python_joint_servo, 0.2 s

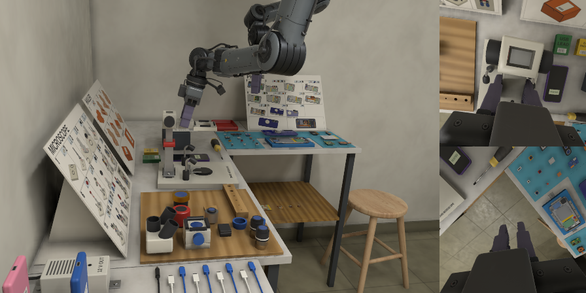R joints 27 61 -60 115 -74 -36 132, 300 -300 264, 0 0 -100, 0 -100 0, 17. L joints 9 2 -45 81 37 -79 34, 443 56 196, 23 11 -97, 44 -90 0, 36. Torso joints 697. Base. Camera -65 1187 515, 30 -90 -31, -94 -33 5
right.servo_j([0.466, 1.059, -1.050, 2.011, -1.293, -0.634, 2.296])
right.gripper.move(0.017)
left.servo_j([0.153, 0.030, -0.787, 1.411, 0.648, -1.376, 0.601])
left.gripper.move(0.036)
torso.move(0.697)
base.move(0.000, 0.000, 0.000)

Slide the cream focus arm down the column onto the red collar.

right.servo_j([0.466, 1.060, -1.050, 2.011, -1.292, -0.633, 2.295])
left.servo_j([0.137, -0.001, -0.749, 1.346, 0.615, -1.305, 0.604])
left.gripper.move(0.000)
